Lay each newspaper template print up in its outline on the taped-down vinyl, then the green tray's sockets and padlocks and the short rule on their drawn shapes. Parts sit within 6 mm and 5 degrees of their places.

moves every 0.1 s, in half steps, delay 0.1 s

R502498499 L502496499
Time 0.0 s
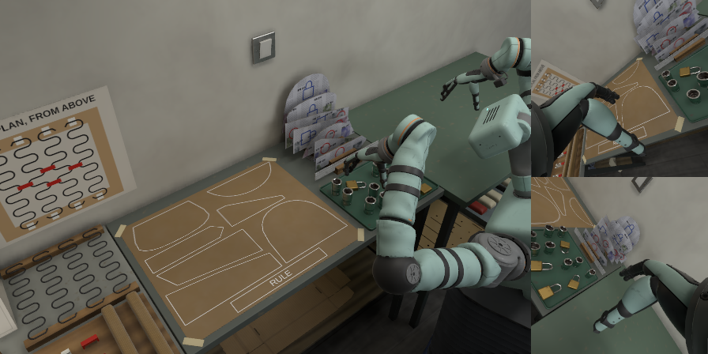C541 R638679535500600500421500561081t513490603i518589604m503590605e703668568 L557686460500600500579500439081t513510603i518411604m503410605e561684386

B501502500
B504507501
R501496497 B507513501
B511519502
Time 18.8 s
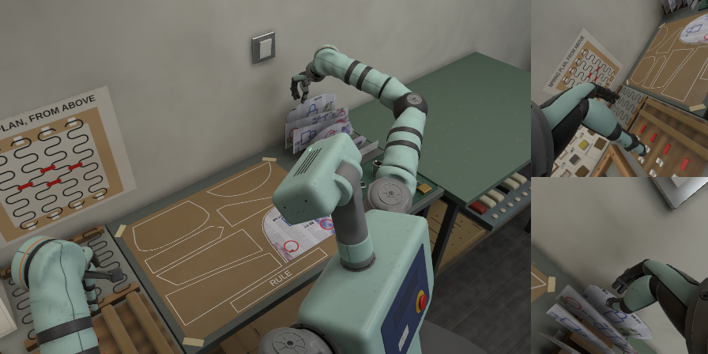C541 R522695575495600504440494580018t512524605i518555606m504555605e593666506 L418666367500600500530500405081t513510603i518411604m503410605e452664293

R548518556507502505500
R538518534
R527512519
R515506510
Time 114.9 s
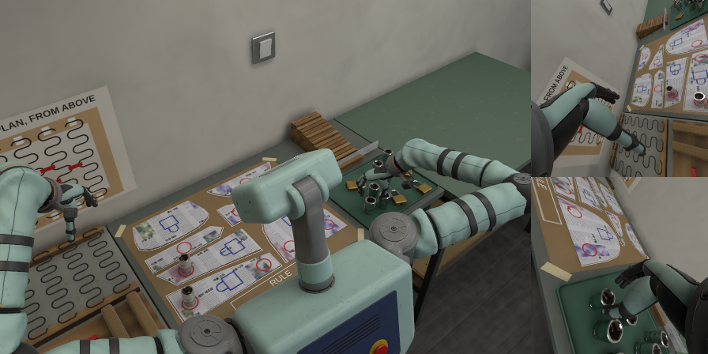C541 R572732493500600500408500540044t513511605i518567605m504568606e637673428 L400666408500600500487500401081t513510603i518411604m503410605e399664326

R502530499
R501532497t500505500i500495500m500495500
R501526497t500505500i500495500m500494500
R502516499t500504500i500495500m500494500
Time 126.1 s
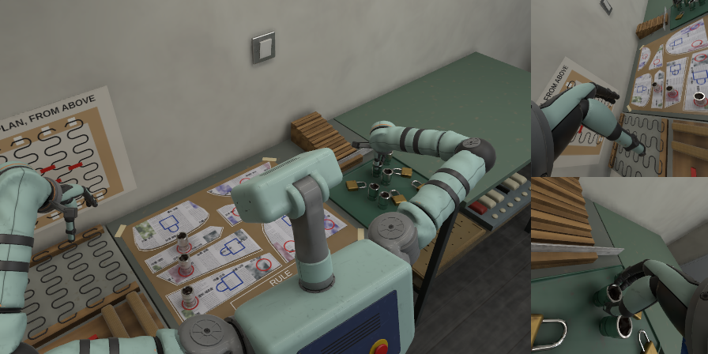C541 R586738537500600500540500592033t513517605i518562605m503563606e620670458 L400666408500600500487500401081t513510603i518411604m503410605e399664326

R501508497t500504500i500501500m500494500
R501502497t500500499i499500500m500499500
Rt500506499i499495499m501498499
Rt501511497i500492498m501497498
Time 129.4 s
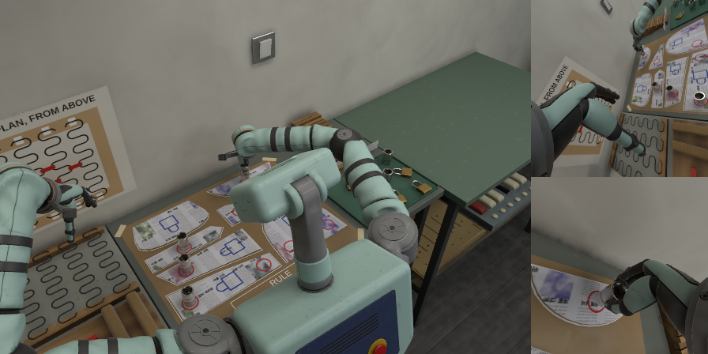C541 R475736531500600500489500599026t513521604i518560605m503558605e548679483 L400666408500600500487500401081t513510603i518411604m503410605e399664326

R503514498
hold
R504498500
hold
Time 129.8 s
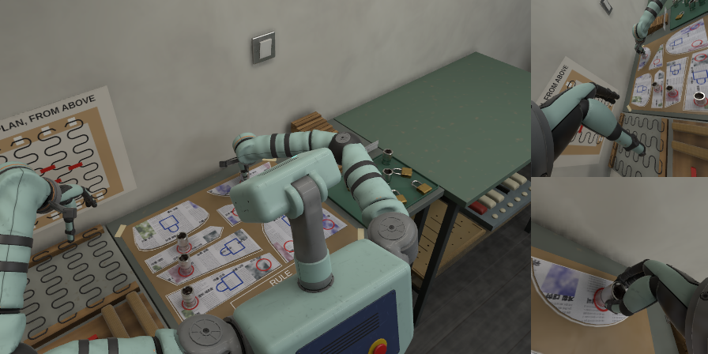C541 R475740531500600500489500599026t513520604i518559605m503558605e548681484 L400666408500600500487500401081t513510603i518411604m503410605e399664326

hold
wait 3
R504498500
hold
hold
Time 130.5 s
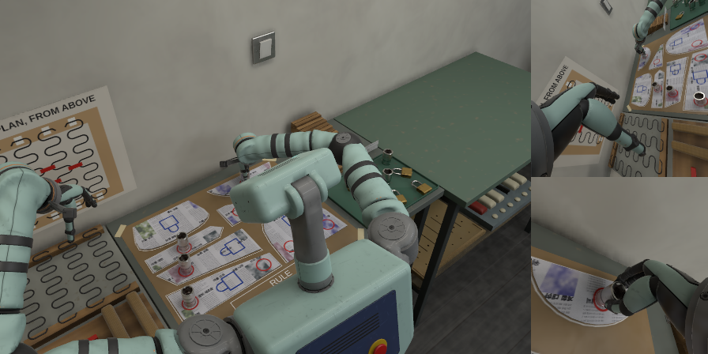C541 R475741531500600500489500599026t513520604i518559605m503558605e548681484 L400666408500600500487500401081t513510603i518411604m503410605e399664326

R504494500
R506490499
R506492499
R508496498
R506498499
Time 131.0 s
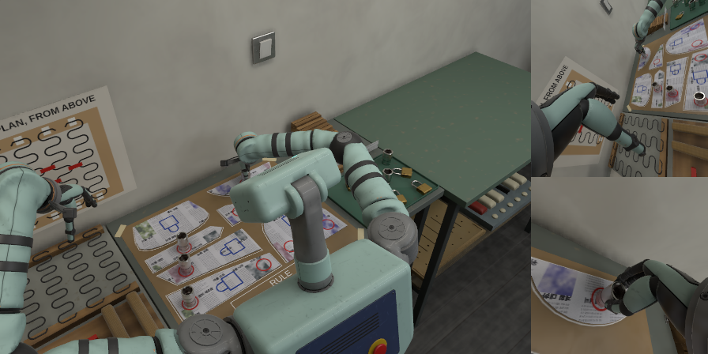C541 R476740531500600500489500599026t513520604i518559605m503558605e549681484 L400666408500600500487500401081t513510603i518411604m503410605e399664326

R504500500
hold
hold
hold
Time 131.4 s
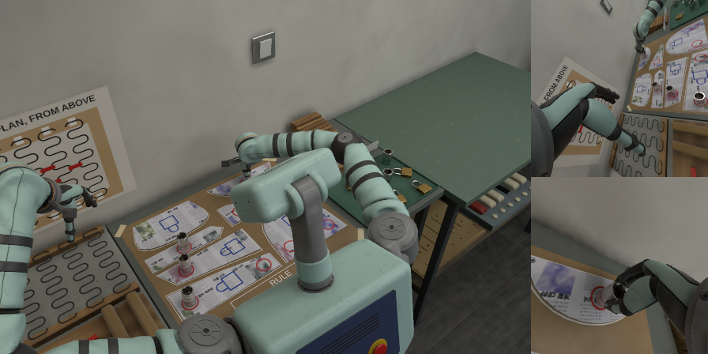C541 R476741531500600500489500599026t513520604i518559605m503558605e550681484 L400666408500600500487500401081t513510603i518411604m503410605e399664326

R502498499t501508499i499495499m500498500
Rt501500500i500499500m500499500
Rt500499500i500501500m500501500
Rt500499500i500502500m500502500
Rt500499500i500502500m500503500
Rt500498500i500503500m500503500
Rt500492500i500507500m500507500
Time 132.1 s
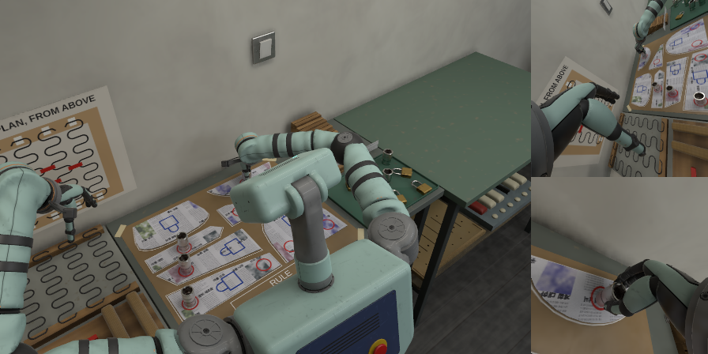C541 R476741531500600500489500599030t513518605i518562605m503560605e549681484 L400666408500600500487500401081t513510603i518411604m503410605e399664326

Rt500493500i500505500
hold
hold
hold
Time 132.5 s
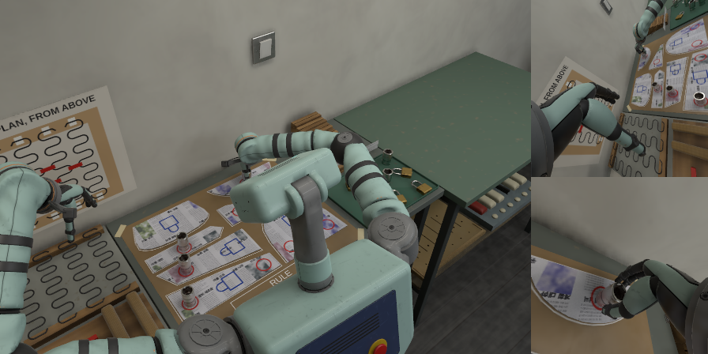C541 R476741531500600500489500599044t512511605i518567605m503567605e549681484 L400666408500600500487500401081t513510603i518411604m503410605e399664326

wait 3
R503480498
R503450498e498474497
R524434502
R562434508
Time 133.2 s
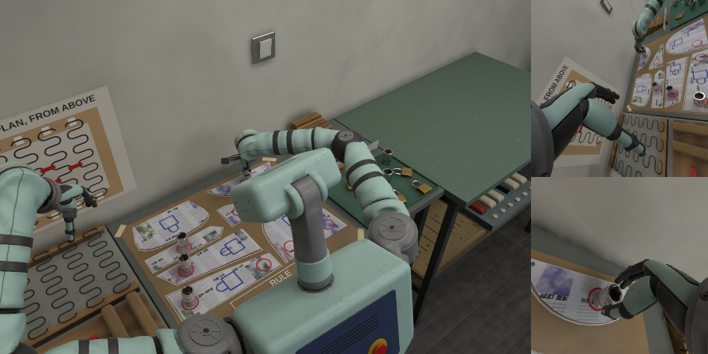C541 R477734531500600500489500599044t512511605i518567605m503567605e552676484 L400666408500600500487500401081t513510603i518411604m503410605e399664326

R596450515
R618476521
R626494523
R627500522
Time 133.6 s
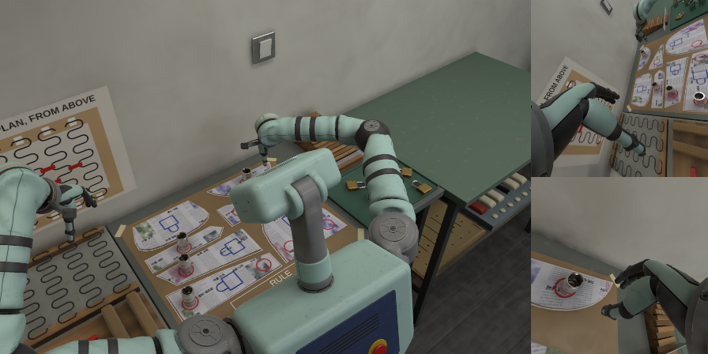C541 R495726534499600501489499599044t512511605i518567605m503567605e568672484 L400666408500600500487500401081t513510603i518411604m503410605e399664326

R627498522
R629498521e591496474
R629498521e582492467
R626496520
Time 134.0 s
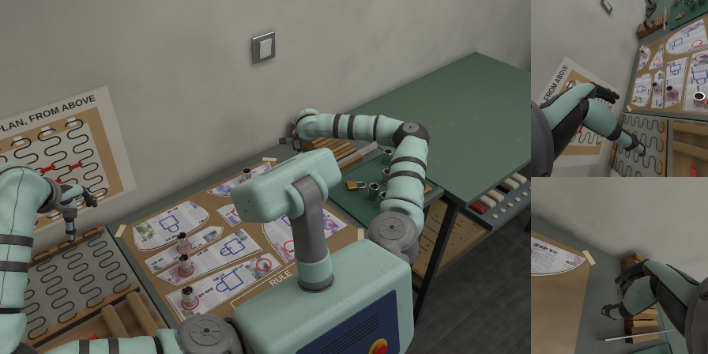C541 R522726540499600501489499599044t512511605i518567605m503567605e591672479 L400666408500600500487500401081t513510603i518411604m503410605e399664326

R625498521499500498500
R625498521
R625498521
R625496521
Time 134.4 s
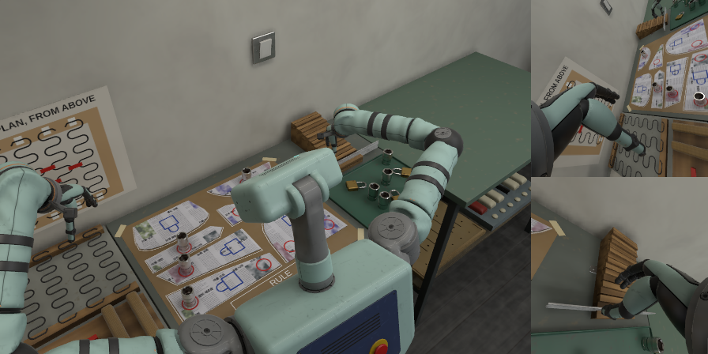C541 R554726545500600500489500599044t512511605i518567605m503567605e611671468 L400666408500600500487500401081t513510603i518411604m503410605e399664326

R626496520
R626496520
R617496519
R604498517
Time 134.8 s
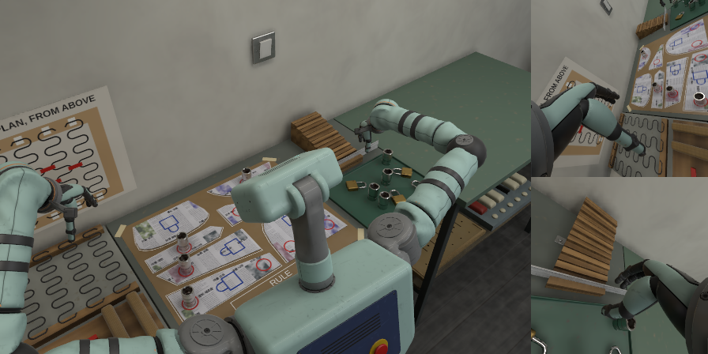C541 R582726550500600500489500599044t512511605i518567605m503567605e619670461 L400666408500600500487500401081t513510603i518411604m503410605e399664326

R581508514
R552520507
R527524503
R512520500
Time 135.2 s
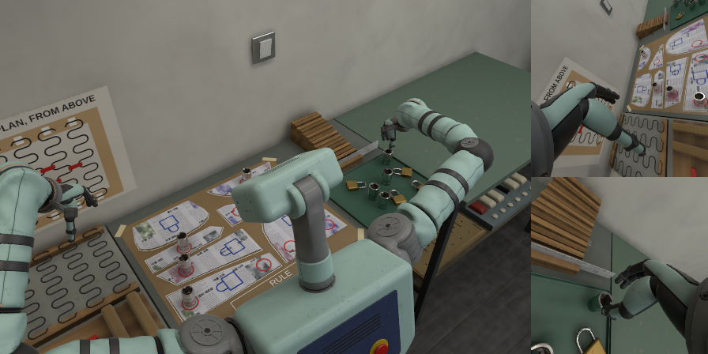C541 R596729553500600500489500599044t512511605i518567605m503567605e620671460 L400666408500600500487500401081t513510603i518411604m503410605e399664326

R503510498
hold
hold
hold
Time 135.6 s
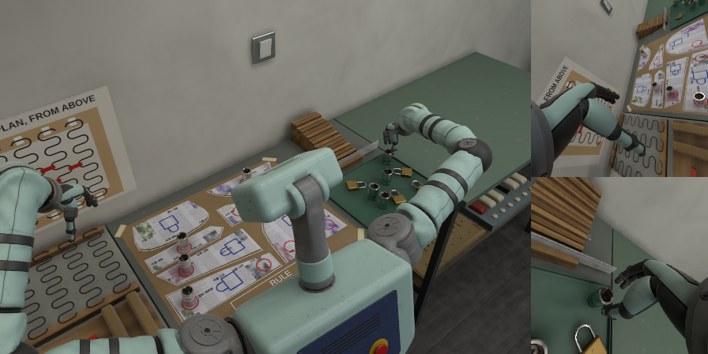C541 R598732553500600500489500599044t512511605i518567605m503567605e620672460 L400666408500600500487500401081t513510603i518411604m503410605e399664326

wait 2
R496496498
R495496496
R498496497
hold
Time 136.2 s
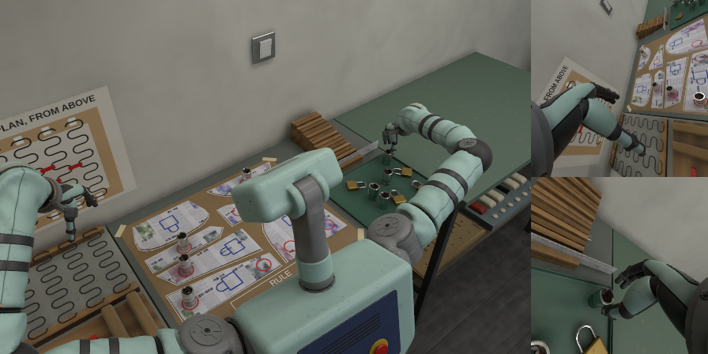C541 R597732553500600500489500599044t512511605i518567605m503567605e620672460 L400666408500600500487500401081t513510603i518411604m503410605e399664326

hold
R499514498t500504500i499497500m501497500
R497528499t500506500i499495500m501495500
R499530498t500506500i500495500m500495500
R501526497t500505500i500495500m500495500
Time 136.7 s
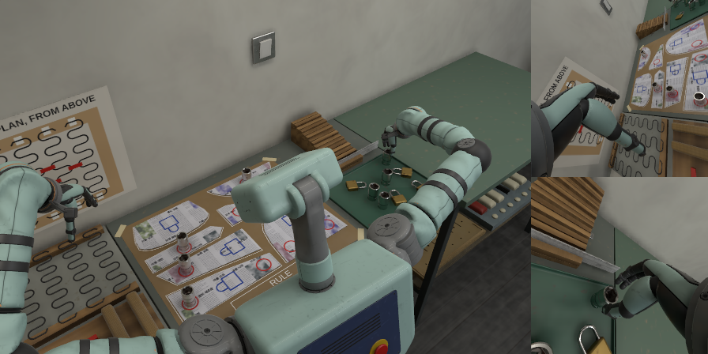C541 R597736553500600500489500599039t513514605i518565606m504565605e619672461 L400666408500600500487500401081t513510603i518411604m503410605e399664326

R501518497t500505500i500494500m500495500
R501508497t500505500i500494500m500495500
R501502497t500502500i500500499m500494500
Rt500506499i500496499m500498499
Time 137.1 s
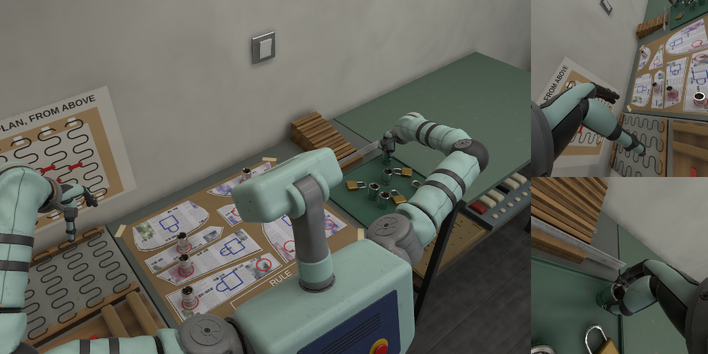C541 R597740553500600500489500599028t513518605i518559606m504559606e619673462 L400666408500600500487500401081t513510603i518411604m503410605e399664326

Rt501512497i500492498m500497498
Rt501518495i499489498m500495498
Rt501514496i499491498m500496498
Rt501515496i499490497m500494498
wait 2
R499464498t501516496i500490498
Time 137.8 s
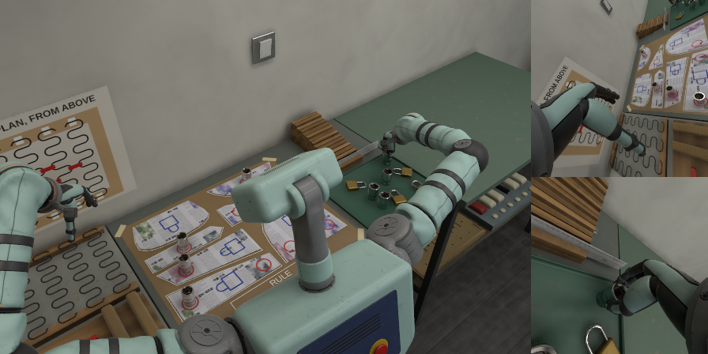C541 R597741553500600500489500599026t513520604i517558605m503559605e619673462 L400666408500600500487500401081t513510603i518411604m503410605e399664326

R493432495i500489498
R464416481t501517496
R433416467
R405444455
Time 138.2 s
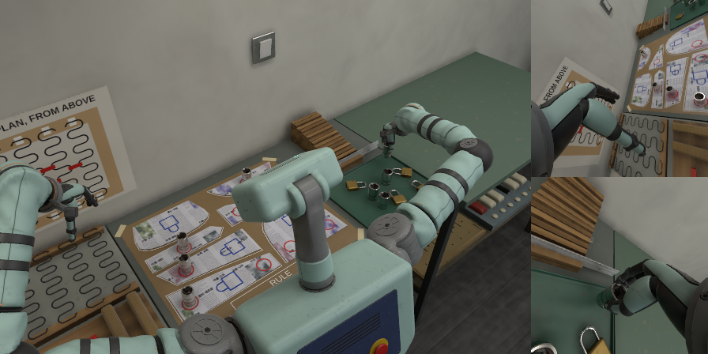C541 R594729552500600500489500599026t513520604i518558605m503559605e620671459 L401666408500600500487500401081t513510603i518411604m503410605e399664326

R388476449
R383494447
R382498445
R382496445e468500532
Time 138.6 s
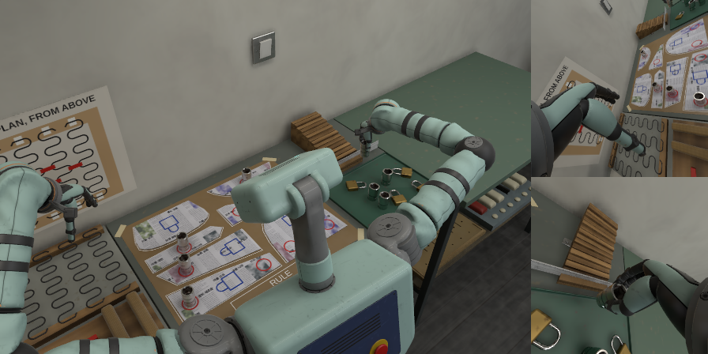C541 R568723540500600501489499599026t512520605i518558606m503559605e618670461 L400666408500600500487500401081t513510603i518411604m503410605e399664326

R383494444e456500541
R383494444e449502545
R383498444e438502549
R383496444e429500549
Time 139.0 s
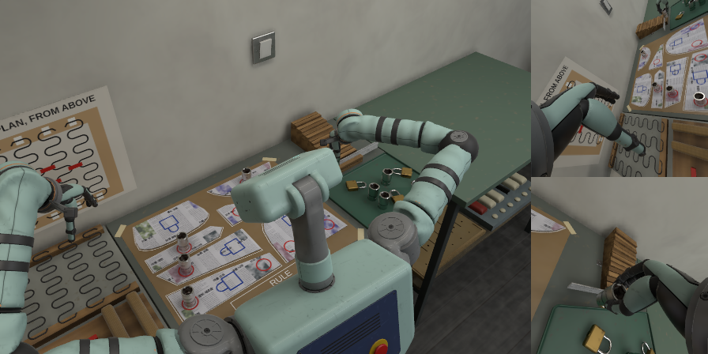C541 R545723529500600501489500599026t512520605i518558606m503559605e611670467 L400666408500600500487500401081t513510603i518411604m503410605e399664326

R384496446e419498548
R384496446e408496545
R384496446e401496540
R384496446e394496532
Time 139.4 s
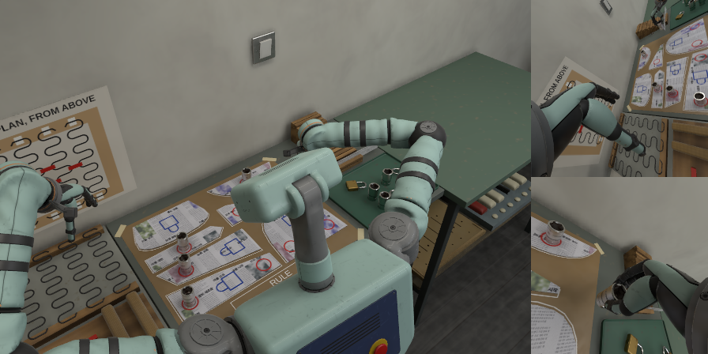C541 R518723518500600500489500599026t512520605i518558606m503559605e594669477 L400666408500600500487500401081t513510603i518411604m503410605e399664326

R384496446e388496525
R386496445e384496515
R388498444e386496505
R395508449e388504497
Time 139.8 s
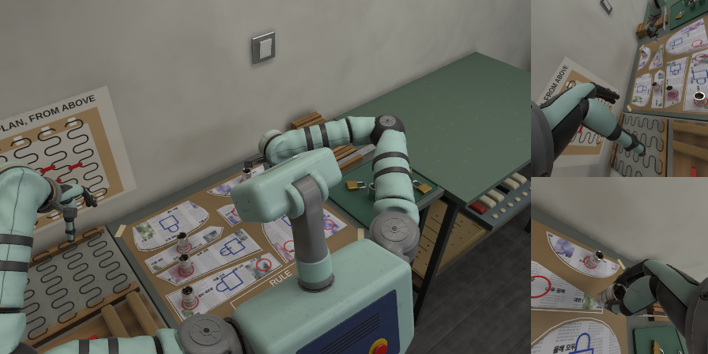C541 R492723506501600500489500599026t512520605i518558606m503559605e570667483 L400666408500600500487500401081t513510603i518411604m503410605e399664326

R406520457e401512492
R439538470
R472556484
R493558495499498503500
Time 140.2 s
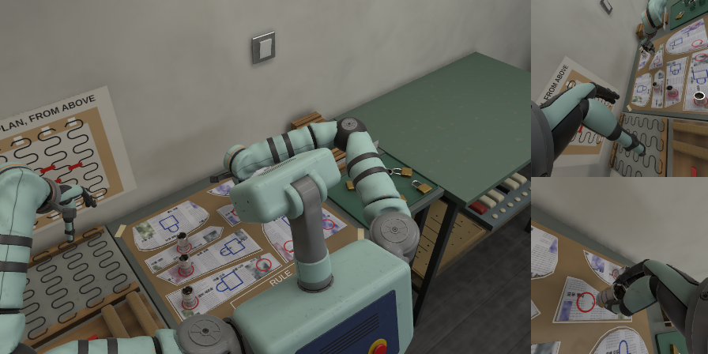C541 R471730496501600500489500599026t512520605i518558606m503559605e547671482 L400666408500600500487500401081t513510603i518411604m503410605e399664326

R502550499
R504534500
R503518498
hold
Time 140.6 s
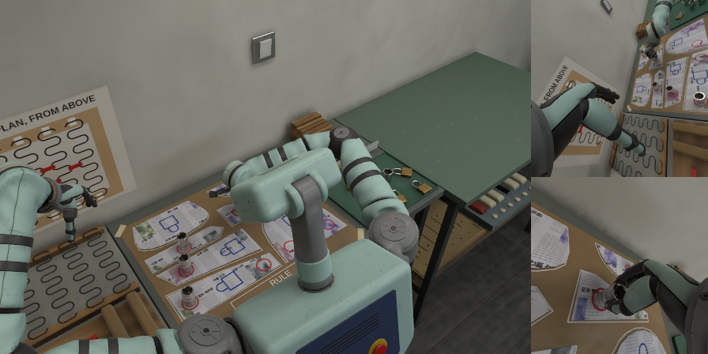C541 R471740496500600500488500599026t512520605i518558606m503559605e546676482 L400666408500600500487500401081t513510603i518411604m503410605e399664326

hold
hold
R503498501
hold
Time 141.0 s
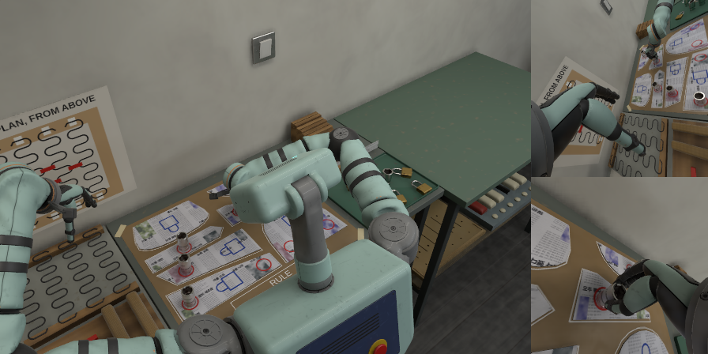C541 R471741496500600500488500599026t512520605i518558606m503559605e546676482 L400666408500600500487500401081t513510603i518411604m503410605e399664326

Rt501509498i499494498m501497499
Rt501500500i500501500m500499500
Rt500499500m500501500
Rt500499500i500502500m500502500
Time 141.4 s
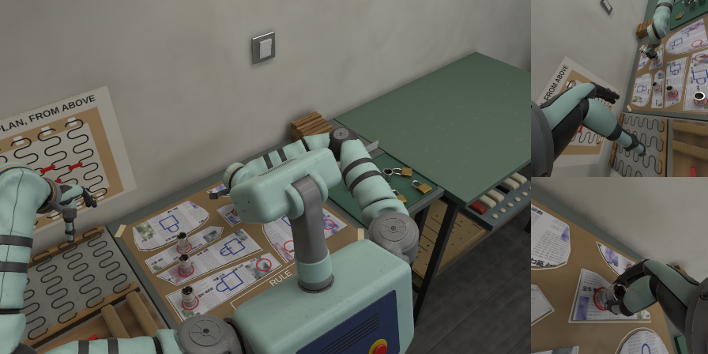C541 R471741496500600500488500599027t512519605i518558605m503559605e546676482 L400666408500600500487500401081t513510603i518411604m503410605e399664326

Rt500499500i500502500m500503500
Rt500498500i500503500m500503500
Rt500492500i500508500m500508500
Rt500493500m500506500
Rt500496500
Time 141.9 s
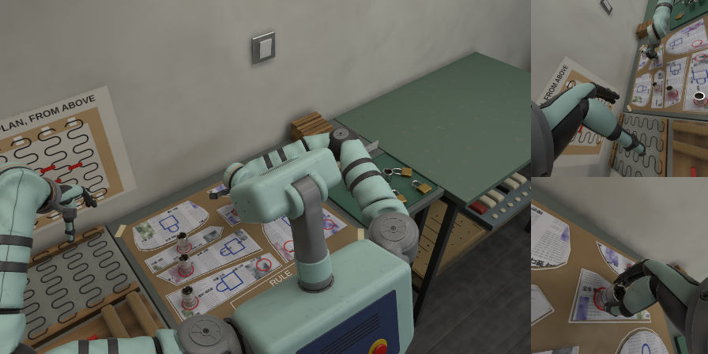C541 R471741496500600500488500599039t512513605i518565606m503566605e546677482 L400666408500600500487500401081t513510603i518411604m503410605e399664326

hold
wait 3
Rt501500500
R503480498
R503450498
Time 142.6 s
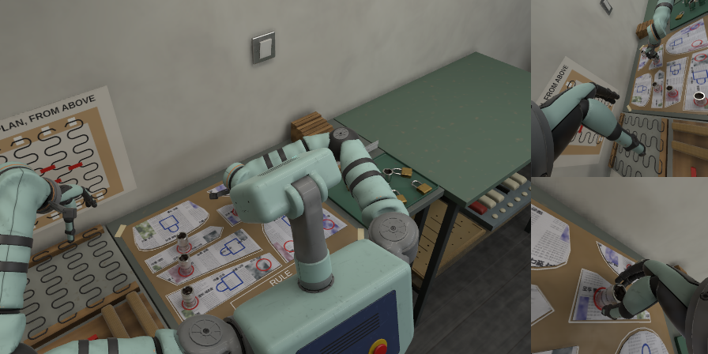C541 R471739496500600500488500599044t513511605i518568605m503568605e546676482 L400666408500600500487500401081t513510603i518411604m503410605e399664326

R524432505500498500500
R561434514500494500500
R595452522500490500500
R617478528500486500500
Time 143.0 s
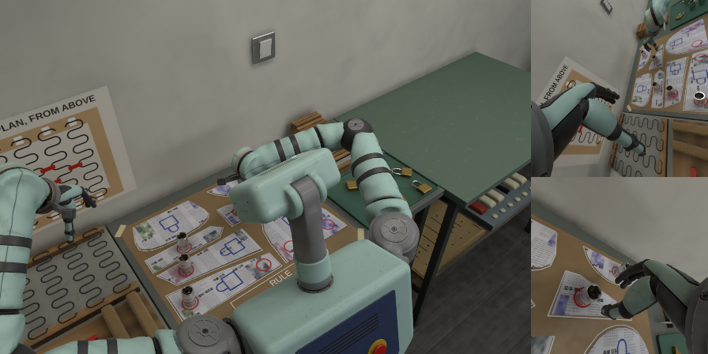C541 R479727498500600500485500599045t513511605i518568605m503568605e554670483 L400666408500600500487500401081t513510603i518411604m503410605e399664326

R626494532500484500500
R626498532499484498500
R627498529499486498500
R627498529499486498500
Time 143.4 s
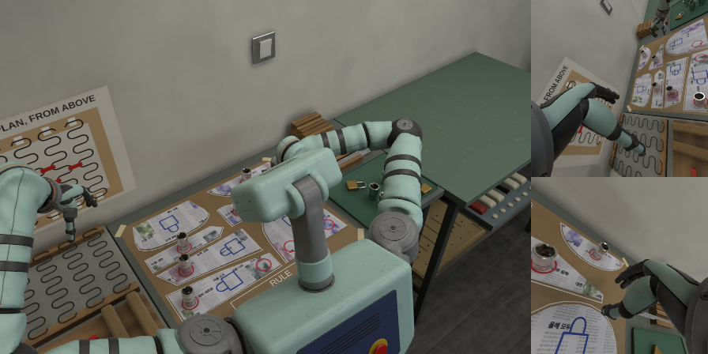C541 R510726506499600500472500596045t513511605i518568605m503568605e591670479 L400666408500600500487500401081t513510603i518411604m503410605e399664326

R625498530499484498500
R626498532499484498500
R625496530500486500500
R625496530500486500500
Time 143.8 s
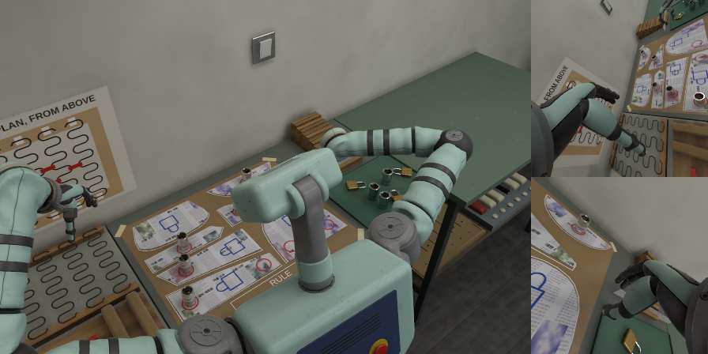C541 R534726512500600500462500593045t513511605i518568605m503568605e611670468 L400666408500600500487500401081t513510603i518411604m503410605e399664326

R625498530499484498500
R624498528499484498500
R624498528502484499500e538496442
R625498530502484499500e529502454
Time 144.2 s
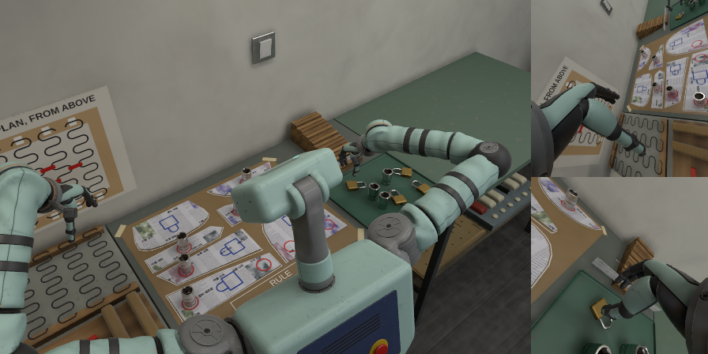C541 R561726519500600500452500588045t513511605i518568605m503568605e625667451 L400666408500600500487500401081t513510603i518411604m503410605e399664326

R617498528499486498500e519504469
R606498525499486498500
R582506518502488499500
R553520512502494499500
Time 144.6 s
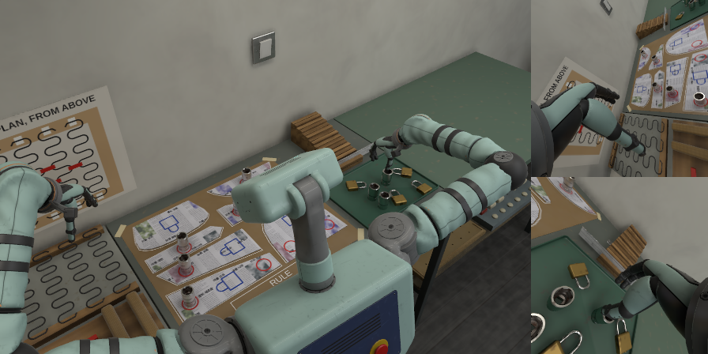C541 R586727525499600500443500582045t513511605i518568605m503568605e631668442 L400666408500600500487500401081t513510603i518411604m503410605e399664326

R528524505
R510520501499498498500
R502512499
hold
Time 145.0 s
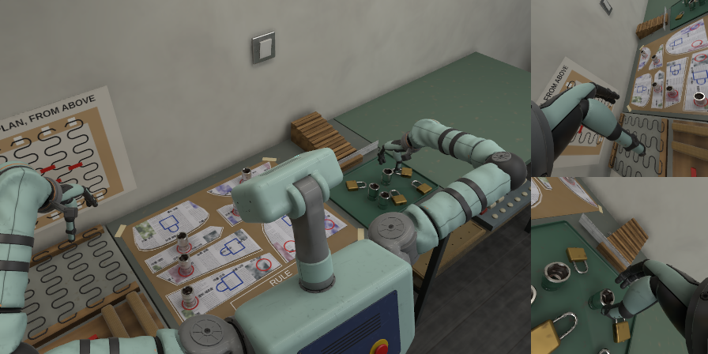C541 R591732526500600500441500580045t513511605i518568605m503568605e631668442 L400666408500600500487500401081t513510603i518411604m503410605e399664326

hold
hold
R501512497t500505500i500495500m500495500
R500528496
R499530498t500505500i500495500m500495500
